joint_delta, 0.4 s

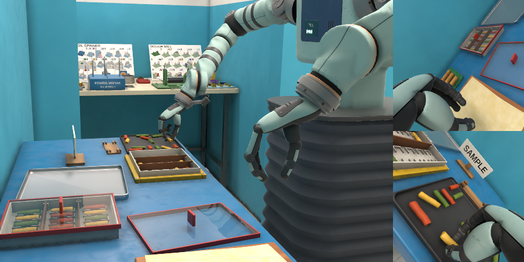R joints 22 83 -64 110 24 -30 80, 370 -385 823, 0 0 -100, 99 13 0, 2, tips 13 29 104, 13 50 105, 5 37 61. L joints 14 103 -41 117 71 -27 42, 388 429 963, 0 0 -100, -98 17 0, 22, tips 13 -22 105, 17 -56 106, 3 -57 105. Torso joints 325. Base. Camera 673 1021 1166, -26 -94 -22, -96 26 2

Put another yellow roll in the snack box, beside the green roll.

R565487498597587329568498t500501500i500499500m500500500 L501499500499502499498501t500500500i500500500m500500500 B500500500
